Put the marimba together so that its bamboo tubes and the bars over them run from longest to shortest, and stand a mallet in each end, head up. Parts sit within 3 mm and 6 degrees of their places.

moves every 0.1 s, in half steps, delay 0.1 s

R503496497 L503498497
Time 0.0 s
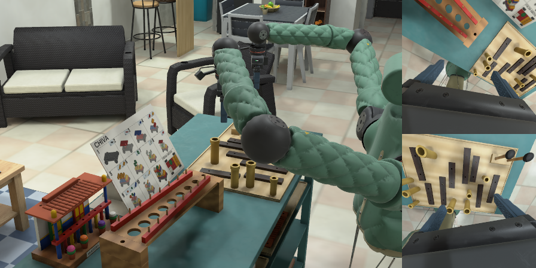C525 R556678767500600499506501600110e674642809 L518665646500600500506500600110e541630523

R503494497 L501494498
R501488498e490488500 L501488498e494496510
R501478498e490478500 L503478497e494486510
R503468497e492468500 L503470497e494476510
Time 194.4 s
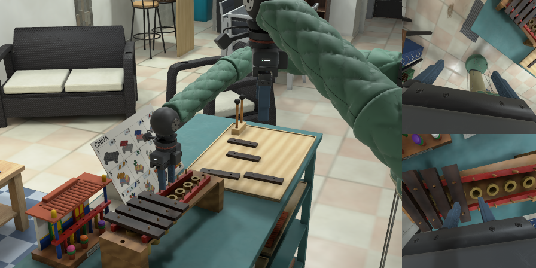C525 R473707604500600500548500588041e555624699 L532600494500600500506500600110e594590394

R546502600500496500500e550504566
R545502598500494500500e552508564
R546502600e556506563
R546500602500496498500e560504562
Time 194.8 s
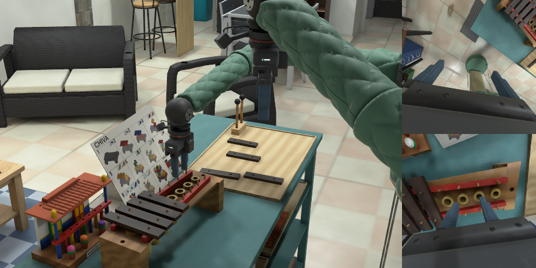C525 R483707626499600500544500590048e568623716 L532600494500600500506500600110e594590394

R549504604500496498500e563508561
R546502602500496500500e562508555
R546504602500494500500e563504551
R546508600
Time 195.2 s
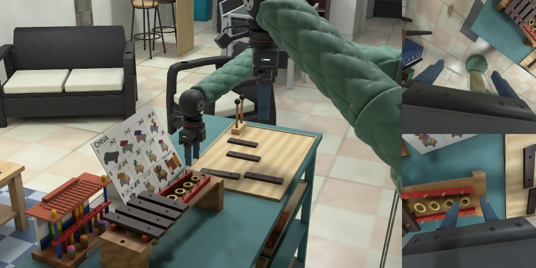C525 R492708648500600500542500591048e584623731 L532599494500600500506500600110e594590394

R545510598500496500500
R546516600502496500500
R545524596502494500500e560512536
R542530595e557506532
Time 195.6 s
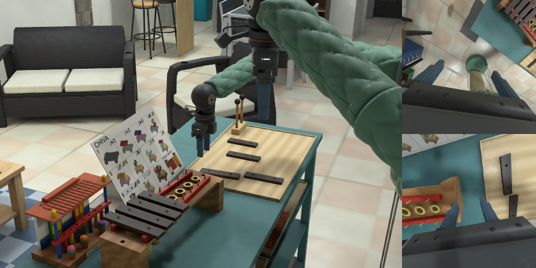C525 R502711669500600500539500592048e601625743 L532599494500600500506500600110e594590394

R542534591500496500500
R543540591500496498500
R540550583500496500500
R536566578500494500500
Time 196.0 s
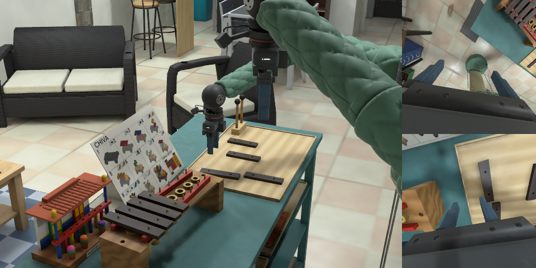C525 R511719689500600500535500594048e616627751 L532599494500600500506500600110e594590394

R528578559500494500500e511522504
R519584537502496500500e488522494
R511576520502496500500e475522489
R506554507
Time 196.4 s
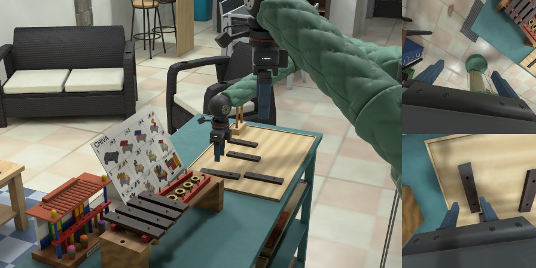C525 R516736703500600500532500595048e623631753 L532599494500600500506500600110e594590394

R502528500
hold
hold
hold
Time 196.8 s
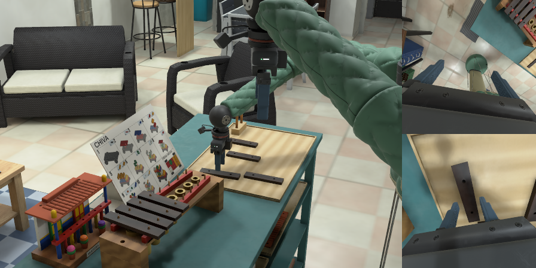C525 R517744704500600500531500595048e621634752 L532599494500600500506500600110e594590394

hold
hold
hold
R501496496
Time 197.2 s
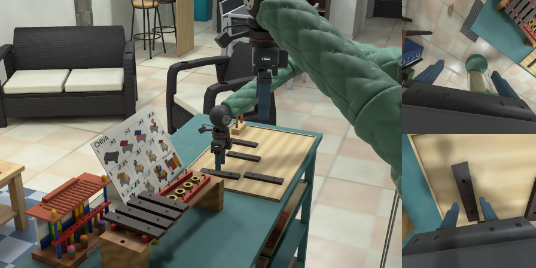C525 R517744704500600500531500595048e621634752 L532599494500600500506500600110e594590394

hold
R501496496
hold
hold
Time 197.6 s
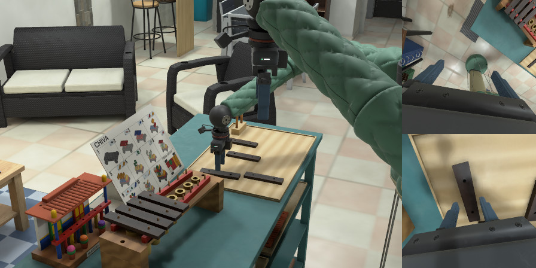C525 R517744704500600500531500595048e621634752 L532599494500600500506500600110e594590394

R502506500
R504518499
R504526499
R502528500
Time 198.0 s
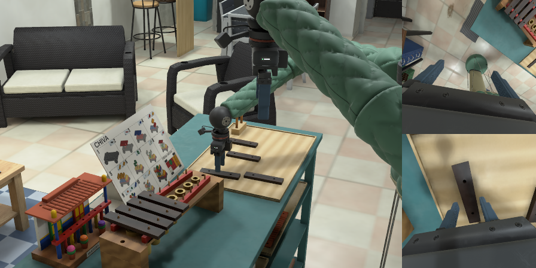C525 R517746704500600500531500595048e620634752 L532599494500600500506500600110e594590394

R500524500
R501518498
R503508497
hold
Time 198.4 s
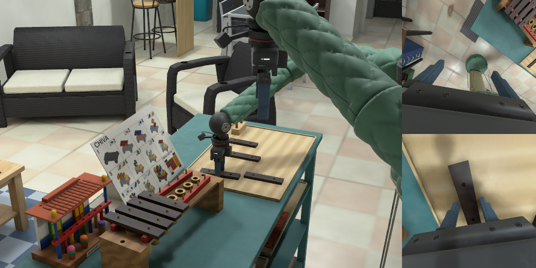C525 R517752704500600500531500595048e619637751 L532599494500600500506500600110e594590394

R502496500
R502496500500500500460
R502496500500500500460
R501496498500500500460
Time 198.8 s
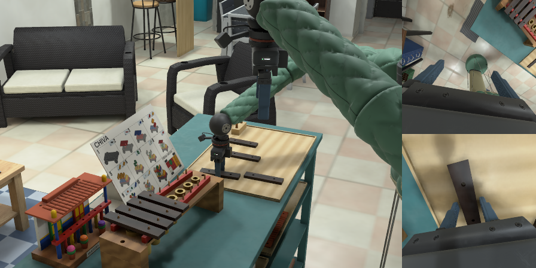C525 R517753704500600500531500595043e618637751 L532599494500600500506500600110e594590394

R501496498500500500464
hold
R502496500
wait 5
R504496499
hold
hold
hold
R501480498
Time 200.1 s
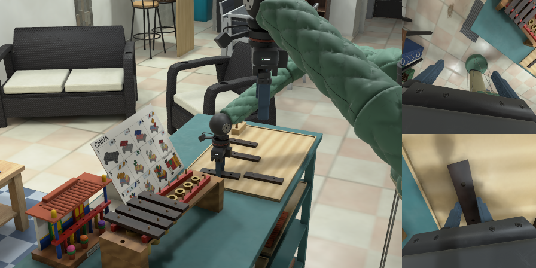C525 R517753704500600500531500595035e619637751 L532599494500600500506500600110e594590394

R501462498
R498432492500502502500e500478502
R496410482500504502500e500472502
R488400468500506500500e485474495
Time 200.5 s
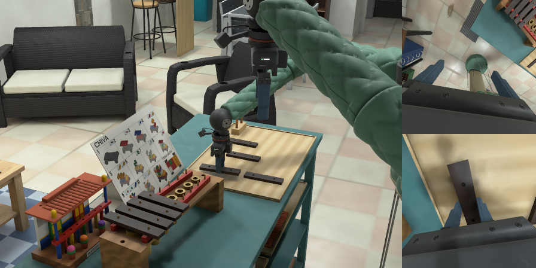C525 R517745703500600500531500595035e621634752 L532599494500600500506500600110e594590394

R483404453500506498500
R474418432500504498500
R467428419500506500500
R463444410500506500500
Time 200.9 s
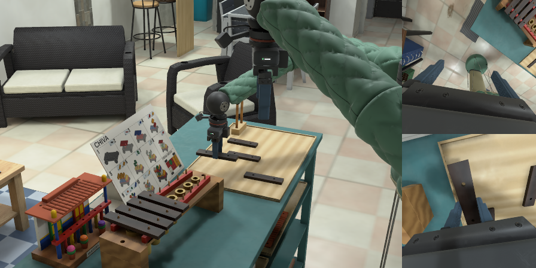C525 R513726694500600500535500594035e618629752 L532599494500600500506500600110e594590394

R462454406500504500500e419486461
R464458406500504500500e416482458
R463458404500506502500
R463458402
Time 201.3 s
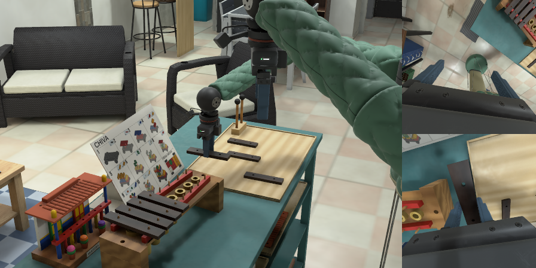C525 R504716674500600500539500592035e605625745 L531599494500600500506500600110e594590394

R461458402500504500500
R461462402500506500500e417490441
R461466404e418488437
R461472402498504500500e419490433
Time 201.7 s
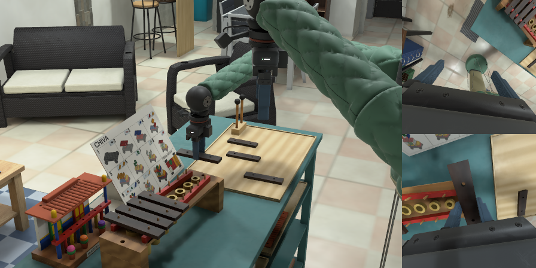C525 R496708653500600500542500591035e589623735 L532599494500600500506500600110e594590394

R461478400498506500500
R461482400500506502500
R461490400500504502500
R461498402500504500500e425504415
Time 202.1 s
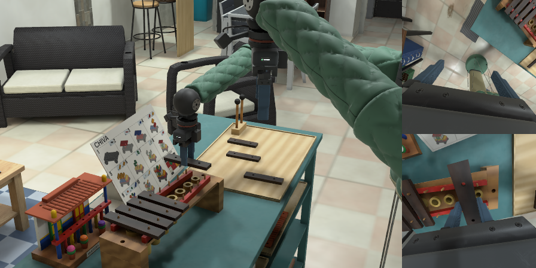C525 R486703631500600500546500589035e573621721 L532599494500600500506500600110e594590394

R461502402498504500500
R467512417500504502500
R475524434500504502500
R486528466
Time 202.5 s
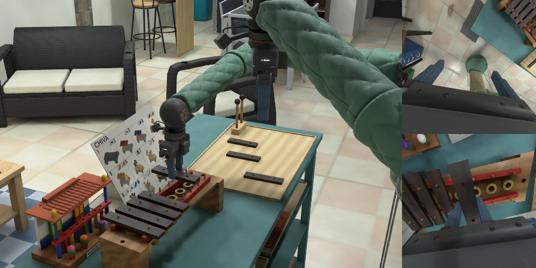C525 R478705610500600500548500588035e559622705 L532600493500600500506500600110e594590394

R498528490498502500500
R502518501
hold
R502496501
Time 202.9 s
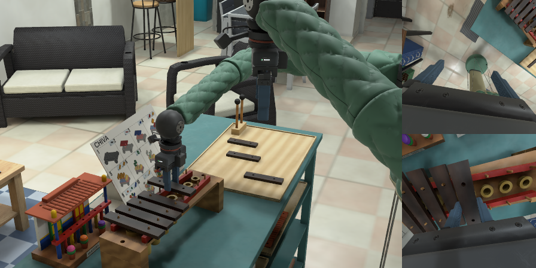C525 R476711606500600500550500587035e556626700 L532599494500600500506500600110e594590394

hold
hold
hold
R503498505
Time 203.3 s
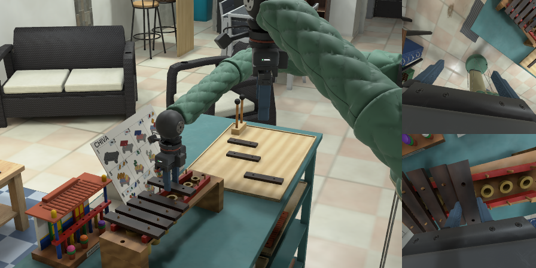C525 R476711605500600500550500587035e556626700 L532600493500600500506500600110e594590394

R504498507
Re491502486
hold
hold
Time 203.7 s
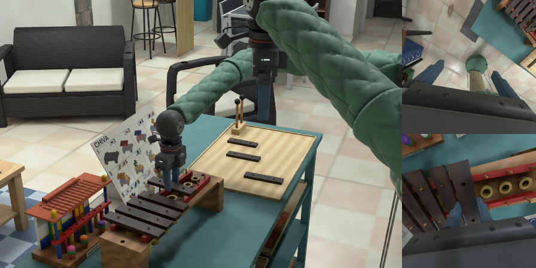C525 R476711606500600500550500587035e556626701 L532599494500600500506500600110e594590394

hold
R500504502
R500510502
R502512501
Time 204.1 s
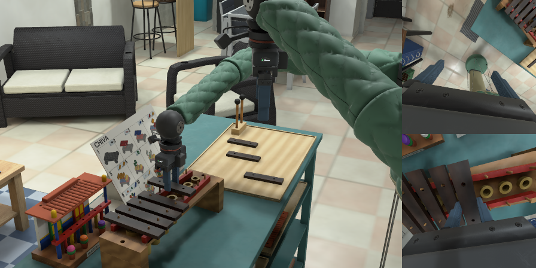C525 R475711606500600500550500587035e556626700 L532600494500600500506500600110e594590394

R502510501
R502510501
R502510501
R502510501
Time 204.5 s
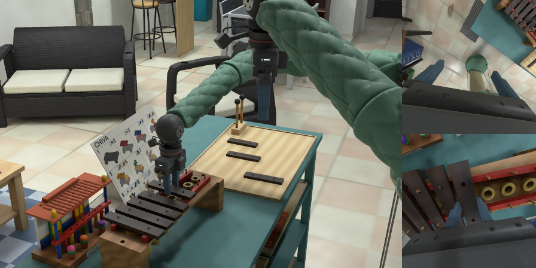C525 R475715606500600500550500587035e556627700 L532600494500600500506500600110e594590394

R502512501
R503510503
R503508503
R502504501
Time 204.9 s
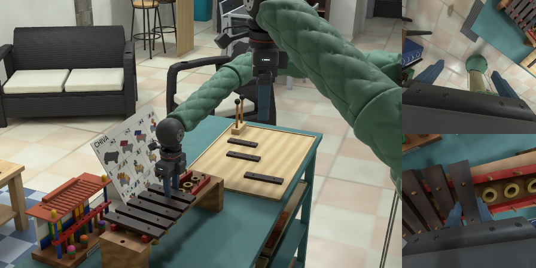C525 R475718606500600500550500587035e556629700 L532600494500600500506500600110e594590394

R502500501
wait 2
R502500501500500500510
R502500501500500500506
hold
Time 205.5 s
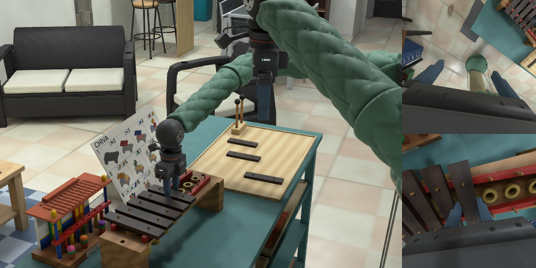C525 R475718606500600500550500587035e556630699 L532600494500600500506500600110e594590394

hold
hold
hold
R502488501
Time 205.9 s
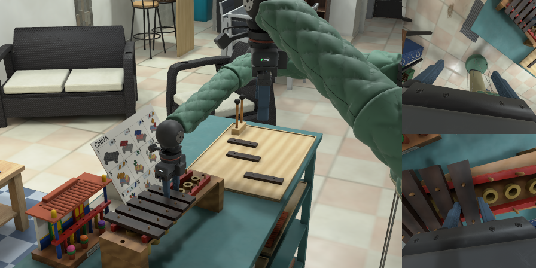C525 R475719606500600500550500587041e556630699 L532600494500600500506500600110e594590394

R503472503
R510454506e498480499 Le489502507
R522436513e507472513
R545438525500498500507e519476528
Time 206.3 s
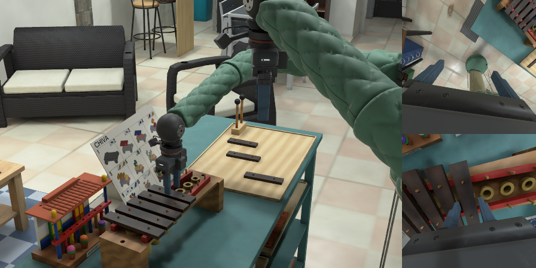C525 R476712607500600500550500587041e556627700 L532600494500600500506500600110e594590394

R573460541500496500500e536484549 Le487504507
R590482553500496500500e547494561
R596496562e554504565
R591498563500496500500e558502565
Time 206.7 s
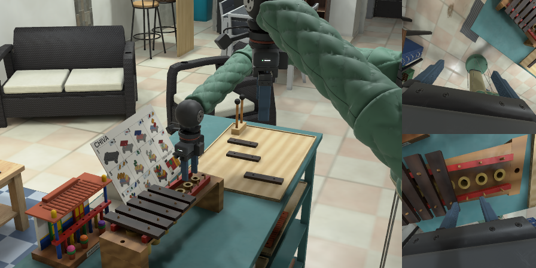C525 R492705615500600500548500588048e566622713 L532600494500600500506500600110e594590394

R591506567e561506562
R588512572500496498500e568510564
R581512574e569512560
R578518579500498498500e573510559
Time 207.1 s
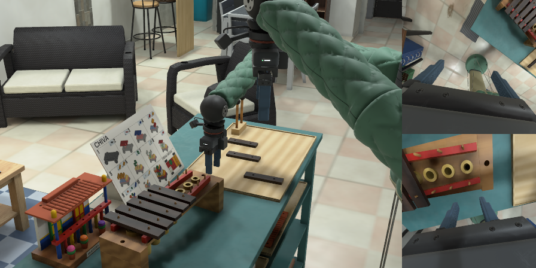C525 R511707630499600500545500589048e581622729 L532599494500600500506500600110e594591394

R576526581500496500500e574514553
R571528584
R565532586500498500500
R561534585501498498500
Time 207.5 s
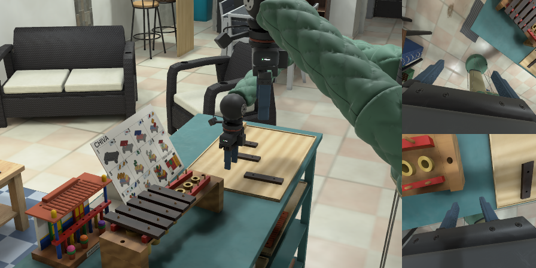C525 R527713648499600500544501590048e600624743 L532599494500600500506500600110e594590394

R561534585501496498500
R563534586
R563532586500496500500
R562532582e585506530
